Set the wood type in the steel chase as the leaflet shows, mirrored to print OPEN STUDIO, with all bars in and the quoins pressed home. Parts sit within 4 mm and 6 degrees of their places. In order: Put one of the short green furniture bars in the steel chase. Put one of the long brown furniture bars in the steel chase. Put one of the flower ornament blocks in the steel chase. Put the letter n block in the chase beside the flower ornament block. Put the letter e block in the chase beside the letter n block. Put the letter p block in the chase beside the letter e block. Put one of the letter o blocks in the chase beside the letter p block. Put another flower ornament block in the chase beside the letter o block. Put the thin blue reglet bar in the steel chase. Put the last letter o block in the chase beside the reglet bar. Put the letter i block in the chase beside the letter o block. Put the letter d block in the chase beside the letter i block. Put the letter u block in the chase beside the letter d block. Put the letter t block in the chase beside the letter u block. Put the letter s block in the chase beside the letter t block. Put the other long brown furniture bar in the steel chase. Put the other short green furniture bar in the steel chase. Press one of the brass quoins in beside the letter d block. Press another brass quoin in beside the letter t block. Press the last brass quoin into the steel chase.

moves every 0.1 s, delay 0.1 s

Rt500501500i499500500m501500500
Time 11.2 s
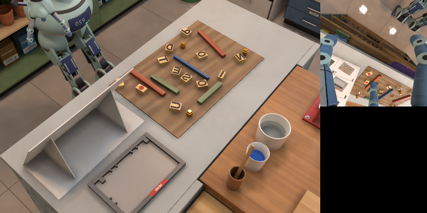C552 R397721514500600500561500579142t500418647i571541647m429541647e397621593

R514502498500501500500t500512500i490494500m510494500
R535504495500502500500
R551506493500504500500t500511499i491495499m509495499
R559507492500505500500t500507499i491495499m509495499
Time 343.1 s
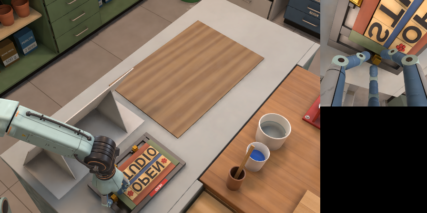C552 R464769376503600501574498433027t500485646i520512647m478513648e382673384

hold
hold
R500494499t500489501i501501500m499501500
R500486499t500477501i511507500m489507500
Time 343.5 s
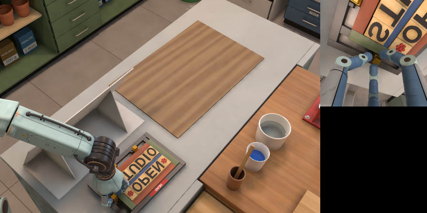C552 R464769376503600501574499433021t500488646i519510647m481511647e382673384

R500473499t500470500i522513500m478513500
R500462499499500501500t500464500i529517500m471517500
R500456500
R501456500500500502500t500485499
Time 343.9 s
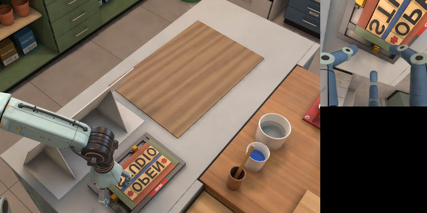C552 R464755375502600500574498433080t500451648i541524648m459524647e380668384

R501458500500500502500
R500466499
R500479500
Rm499500500
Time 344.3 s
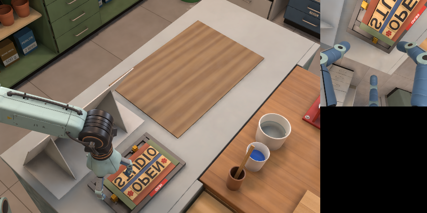C552 R464739375501600500574499433099t500442646i549529647m451529647e378664384

hold
hold
hold
hold
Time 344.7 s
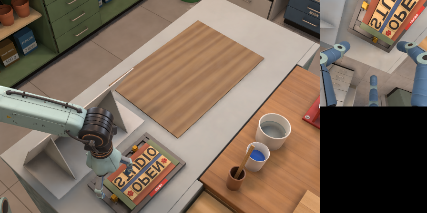C552 R464738376501600500574500433099t500442646i549529647m450529647e378664384

hold
hold
hold
hold
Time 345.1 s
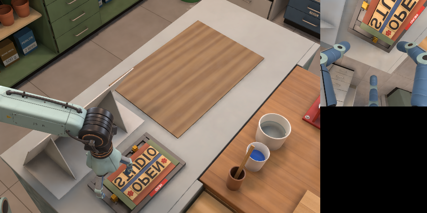C552 R464738376501600500574500433099t500442646i549529647m450529647e378664384

hold
hold
hold
hold
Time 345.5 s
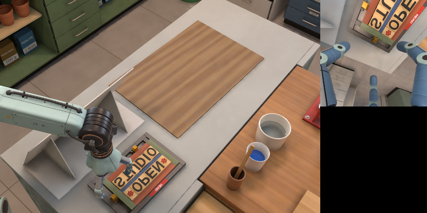C552 R464738376501600500574500433099t500442646i549529647m450529647e378664384

done
